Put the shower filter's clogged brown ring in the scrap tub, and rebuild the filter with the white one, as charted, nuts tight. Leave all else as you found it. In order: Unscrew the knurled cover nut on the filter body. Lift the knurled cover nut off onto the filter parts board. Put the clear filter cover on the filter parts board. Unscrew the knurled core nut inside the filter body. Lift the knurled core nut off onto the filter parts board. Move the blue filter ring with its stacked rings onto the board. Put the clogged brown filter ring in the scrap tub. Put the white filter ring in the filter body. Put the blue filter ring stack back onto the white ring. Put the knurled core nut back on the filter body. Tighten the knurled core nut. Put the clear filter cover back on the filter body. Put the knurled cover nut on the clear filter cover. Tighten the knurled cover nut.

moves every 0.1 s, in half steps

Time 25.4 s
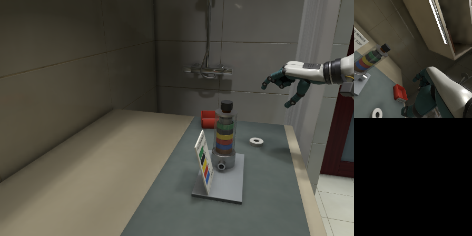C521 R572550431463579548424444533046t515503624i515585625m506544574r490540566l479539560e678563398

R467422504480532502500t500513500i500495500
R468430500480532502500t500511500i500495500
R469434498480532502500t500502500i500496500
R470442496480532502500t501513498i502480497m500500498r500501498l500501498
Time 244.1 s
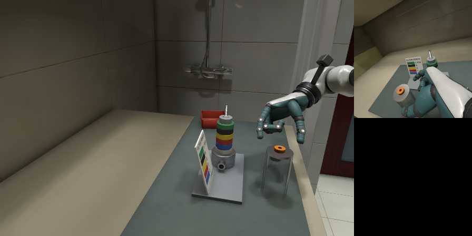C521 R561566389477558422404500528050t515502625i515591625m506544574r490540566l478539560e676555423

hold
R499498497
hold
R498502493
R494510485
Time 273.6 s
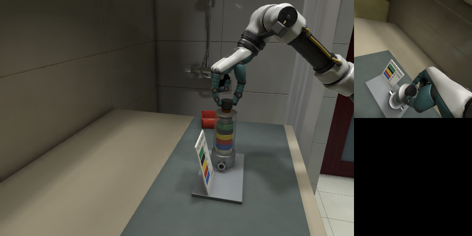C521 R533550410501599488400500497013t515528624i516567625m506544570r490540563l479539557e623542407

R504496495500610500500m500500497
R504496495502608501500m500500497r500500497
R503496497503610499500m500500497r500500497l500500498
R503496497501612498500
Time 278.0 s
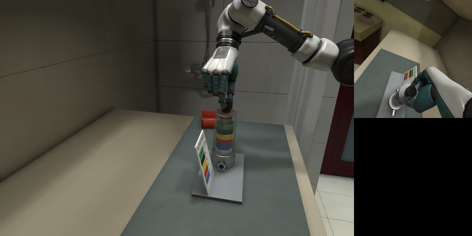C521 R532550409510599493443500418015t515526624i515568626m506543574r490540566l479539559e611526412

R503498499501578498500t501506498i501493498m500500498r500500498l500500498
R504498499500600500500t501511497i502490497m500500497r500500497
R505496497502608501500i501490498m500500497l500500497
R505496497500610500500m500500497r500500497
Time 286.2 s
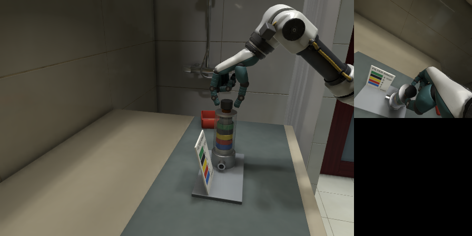C521 R533551409497599489404501528022t515521624i515572625m507543570r490541562l478540555e623546394

R501496498500392500500m500500505r500499505l500500503
R501496498500390500500m500500502r500500502l500500502
R501496498498388499500m500500502r500500502
R501496498498388499500
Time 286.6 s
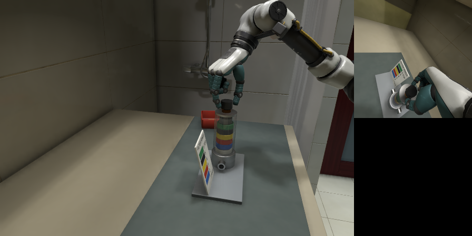C521 R533551409506599491414501449022t515521624i515573625m507543574r490540565l478540558e621538411

R499494497498394499500l501500501
R501494496498416499500
R503494497497454501500
Rl500499501
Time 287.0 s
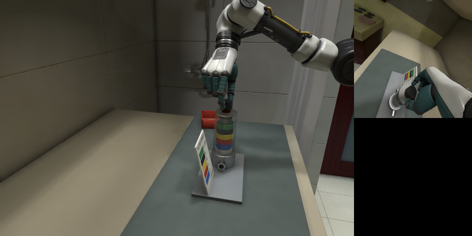C521 R532551409510599494448500414022t515521624i515573625m507543574r490541566l479540559e610526412

R504494499
hold
hold
Rt500504500i500496500
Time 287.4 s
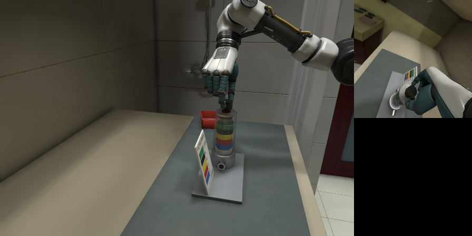C521 R533550409510599494448500415022t515521624i515573625m507543574r490540566l479539559e610526412

hold
Ri500496500
R503496499t500503500i500495500
Rt500503500
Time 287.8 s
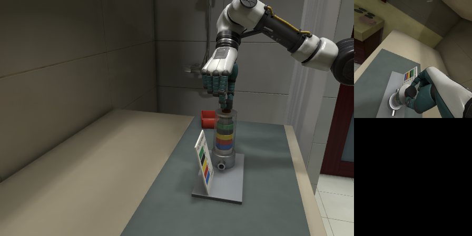C521 R533550409510599494448500415016t515525624i515568625m507543574r490540566l479539559e610525412

R503496499500508500500t500503500i500495500
R503498499501542498500t501500500i500498500
R504498499501578498500t501505499i501494498m500500499r500500499l500500499
R506498500502600501500t501509498i502490497m500500497r500500497l501500497
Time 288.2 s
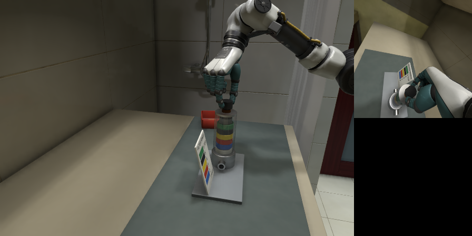C521 R533550409508599491420501440015t515526624i515567625m507544574r490540566l478539559e616532413

R506498500502610501500t501511498i502489497
R505498497500612500500i501488497m500500497r500500497
R505498497500610500500m500500497r500500497l501501497
R506496496502610501500m500500497
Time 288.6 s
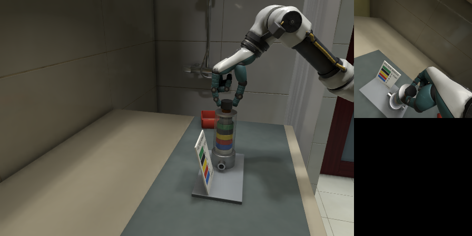C521 R533551409498599488401500516013t516527624i515567625m507544570r490540562l479539555e624544403

R506498496502610501500m500500497r500500497
R503498497501610498500t500509498m500500497r500500497l500500498
R503498497501610498500
R504498495503614499500m500500497r500501497l500500498
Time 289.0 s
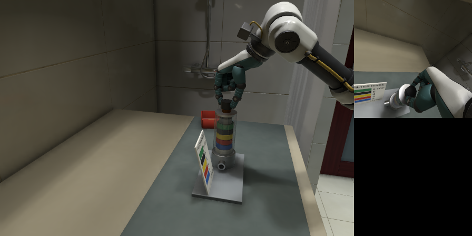C521 R533551409490599492444501583014t516526624i515566625m507544566r491540559l479540553e621544383

R504498495503614499500
R502498494501612498500
R502496494501612498500m500501498r499501499l500501499
R504496495503590499500
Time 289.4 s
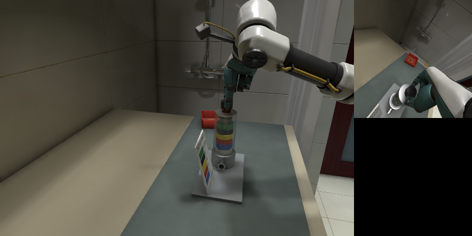C521 R533551409489599502521500598014t515526624i515566625m507544564r490541557l479540552e610532375

R503496497502548501500
Rr500501499l500501499
hold
hold
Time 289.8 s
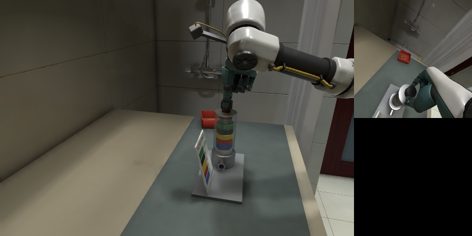C521 R533551409489599504533500594014t515526624i515566625m507545563r490542556l478542551e606527375

Rt500506499i501494499
R503496497500492500500t500501500i500499500l500500501
R503496499500456500500t500498500i500502500
R503498499500414500500t500496500i500504500
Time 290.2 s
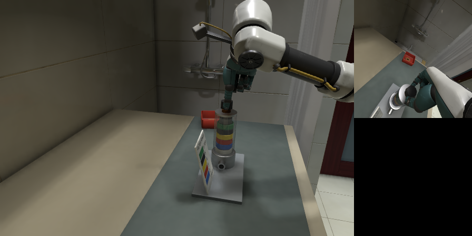C521 R533551409488599501512500599016t515525624i515568625m507545563r490542556l478542551e608530375

R502498501500392500500t499495500i500504500
R502496501500388500500r500499500
R502496501500386500500t500498500i500502500m500499504r500498503l501498502
R500496500500388500500i500502500m500500506r500498506l500499503
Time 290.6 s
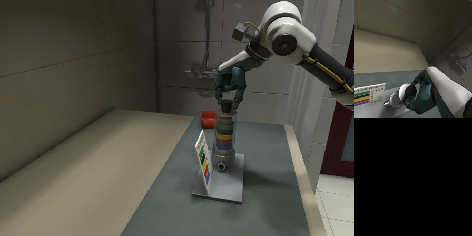C521 R533551409492599492435501576022t515521624i515572625m507544565r490541558l478541552e620543381

R500496500502390501500r500499506l501498505
R500496500499390502500m499500506
R501496498500390500500m499499505r500500502l500500502
R501496498500390500500m500500502r500500502l500500502
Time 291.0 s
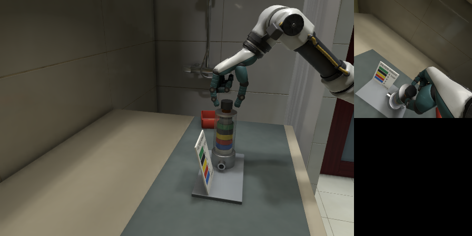C521 R533551409500599489400500506023t515521624i515573626m506543572r490540563l478540556e624545399

R499496497498390499500m500500502r500500502
R499496497498388499500m500500502r500500502l501499503
R501496498498388499500r500500502l500500502
R501496498498394499500
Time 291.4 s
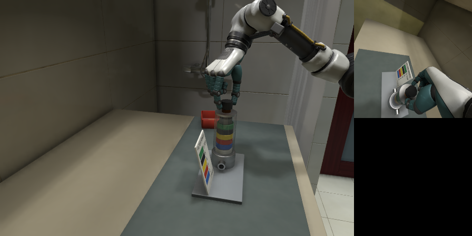C521 R533551409508599492426501432023t515521624i515573626m506543574r490540565l479539559e617534412

R501494498498418499500
R503492497497458501500
R505494497l501500500
R504496499500500500500
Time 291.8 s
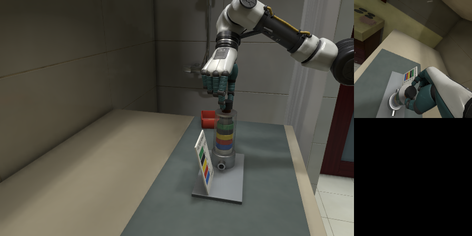C521 R533551409510599493448500415023t515521624i515573626m506543574r490540566l479539560e610526412

hold
hold
Rt500505500i500494500
hold
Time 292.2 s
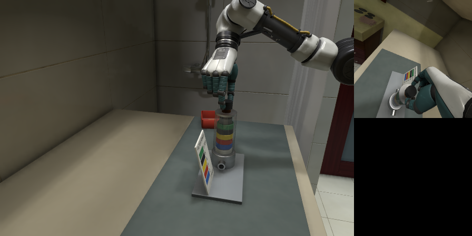C521 R532551409510599494448500415019t515523624i515571626m506543574r490540566l479539559e610525412

Rt500505500i500494500
Rt500504500i500494500
Rt500499500i500496500
R503496499502508501500t500504499i501495499
R504496499502542501500t501508498i502491497m500500497r500500497l500500498
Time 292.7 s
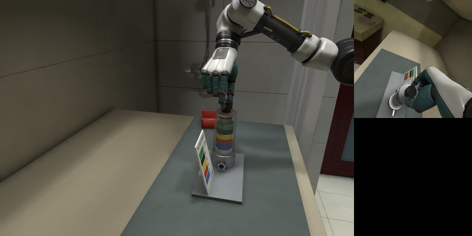C521 R532551409510599494446500416016t515524625i515567626m506543574r490540566l479539559e611526412

R504498499500578500500t501513497i502488496
R506498500500600500500i501489497m500500497r500500497l501500497
R507496498500610500500i501489497m500500497r500500497
R505496497500612500500i501488497m500500497r500500497l501500498
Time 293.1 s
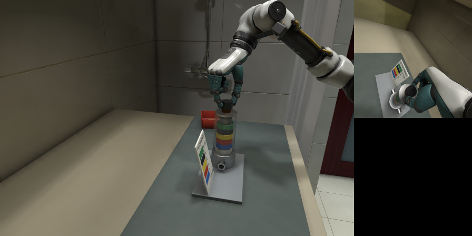C521 R533551409504599489405500467013t514527624i515567625m506543571r490540563l479539557e622540410

R503496497500608500500t502510498m500500497r500500497l500500498
R503496497500608500500m500500497r500500497l500500498
R503496497503608499500
R504496495503610499500t503511497m500500497r500501497l500501498
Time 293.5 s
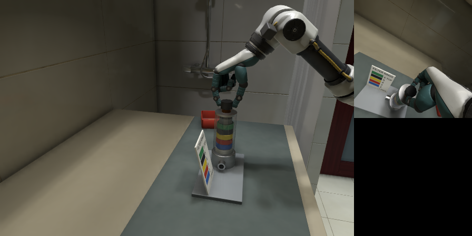C521 R533551409495599489411500545013t515526624i515566625m506543567r490540559l479539554e623546392

R504496495501612498500
R504496495501614498500
R502496494503614499500m500501498r499501499l500501498
R502496494503612499500
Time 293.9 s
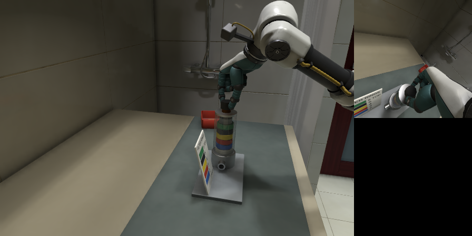C521 R533551409488599496472501596014t515526624i515566625m506544564r490541557l479541552e616540377

R502496494501612498500
R502496494501588498500i501489497m500501499r500501499l500501499
R501494496501548498500
R503494497500514500500
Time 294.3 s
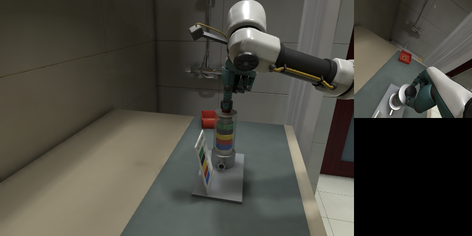C521 R533551409489599504532500595014t515526624i515566625m506545563r490542556l478542551e606527375

hold
hold
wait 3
R501494496
hold
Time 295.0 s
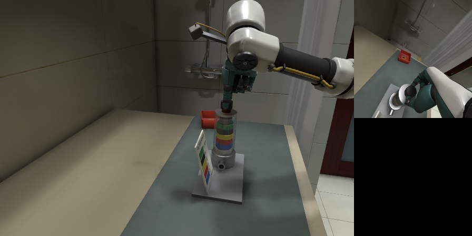C521 R533551409489599504533500595014t515526624i515566625m506545563r490542556l478542551e606527375

hold
Rt501506499i501494499
R501494498500492500500t500501500i500499500
R501496498500456500500t500498500i500502500
R503496499500416500500t500496500i500503500
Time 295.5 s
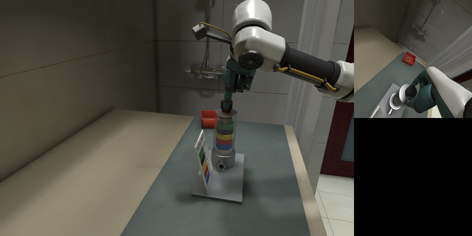C521 R533551409489599501511500599017t515525624i514569626m506545563r490542556l478542551e608530375

R504496501500394500500t500495500i500503500
R503496503500388500500t500497500
R501498503500386500500i500502500m500500501
R500498500500388500500t500499500m500499505r500498503l500499501
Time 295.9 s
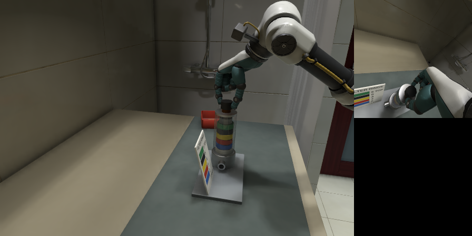C521 R533551409492599492436501577022t515522624i514572626m506545563r490542556l478542551e620543381

R501496498500388500500m500499506r500498506l501498505
R501496498499388502500m500500506r500499505l500498504
R501496498500392500500m500500506r500500503l501498506
R501496498500390500500m500499505r500500502
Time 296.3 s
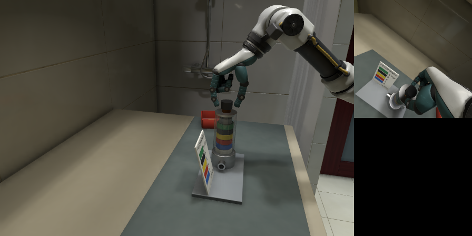C521 R533551409500599489400500506023t515521624i514573626m506544571r490541562l478539556e624545399

R501496498498388499500r500500502l501499504
R501498498498388499500m500500502r500500502
R501496498498392499500r500500502
R501494498498394499500m500500501r500500502
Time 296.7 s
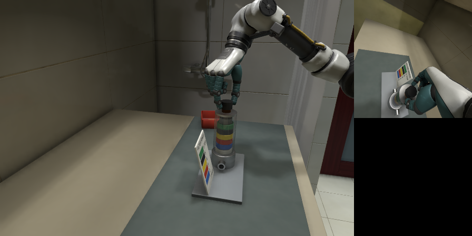C521 R533551409508599492426501432022t515521624i515573626m507544573r490540564l479539559e617534412

R503494499498418499500r500500502
R503494497497458501500
hold
hold
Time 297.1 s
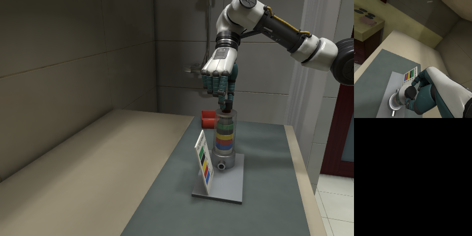C521 R533551409510599493448499414022t515521624i515573626m507543574r490540566l479539559e610525412

hold
hold
hold
R501500498
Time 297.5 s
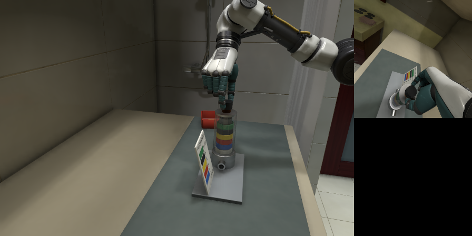C521 R533551409510599493448499415022t515521624i515573626m507543574r490540566l479539559e610525412

hold
hold
hold
Rt500504500i500493499
hold
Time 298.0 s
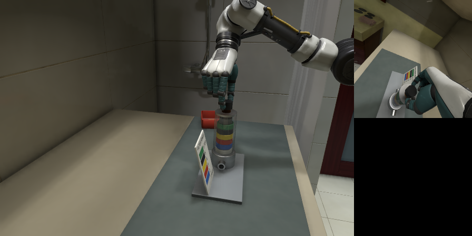C521 R533551409510599493448499415019t515522624i515570625m507543574r490540566l479539559e610526412

Rt500504500
Rt500504500i501500500
hold
R503496499502508501500t500501500i500498500
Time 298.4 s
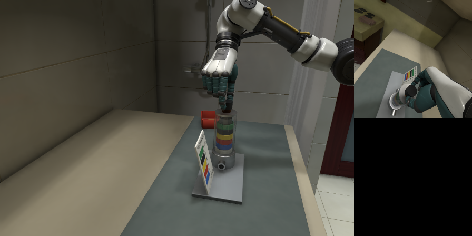C521 R533551409510599493447500415016t515526624i515569625m507543574r490540566l479539559e610526412

R503496499503542499500t501504499i501492499m500500499r500500499l500501499
R504496499501578498500t501508498i501488497m500500497r500500497l500500497
R506496500500600500500i501490497l501500497
R507496498499608502500t501509498i501489497m500500497r500500497l501500497
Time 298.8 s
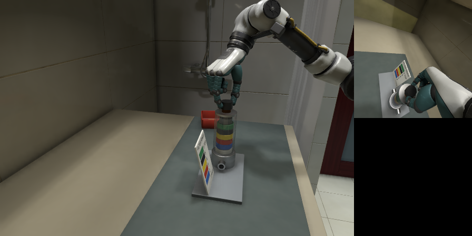C521 R533551410506599489410501457014t515526624i515568625m507543571r490540563l479539557e619536413

R505496497500610500500m500500497r500500497l501501497
R506494496500610500500m500500497
R504494495502610501500m500500497r500500497l500500498
R504494495503608499500m500500497r500500497l500500498
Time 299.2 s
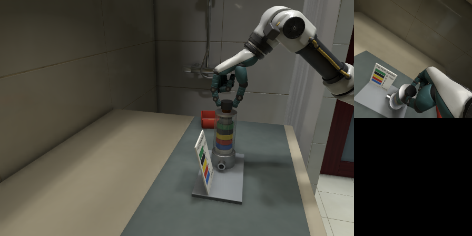C521 R533551410496599488407500536014t515526624i515567625m507543568r490540560l479540554e624546397

R504494495503610499500
R504494495503612499500m500500497r500501498l500501498
R504494495503614499500
R502494494501614498500
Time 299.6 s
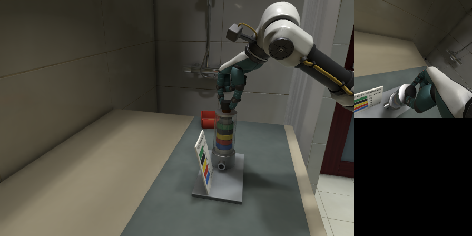C521 R533551409489599495462501593014t515526624i515567625m507543564r491541558l479540552e619543379

R502494494501612498500m500501498r499501499l500501499
R502494494503610499500
R502492494503590499500
R501492496502548501500t502510498m500501499r500501499
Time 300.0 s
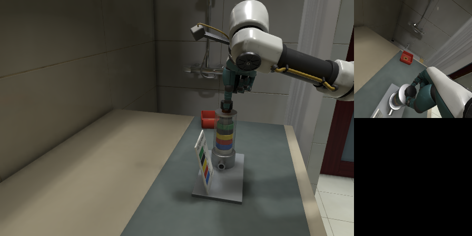C521 R533551409489599504530500595015t514526624i515567625m507544563r490542557l478541551e608529375

R503492499500514500500
hold
hold
Rt502506499i501495499
R501494496500492500500t500501500i500499500
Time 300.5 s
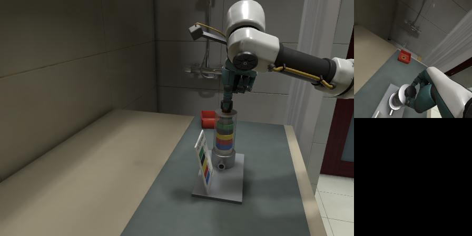C521 R533551409489599504533500595016t514525624i515567625m507545562r490542556l478541551e606527375

R501494498500456500500t500498500i500502500
R503494499500416500500t500496500i500504500
R504496499500394500500
R504498501500388500500i500503500m500499502r500499502l500499501
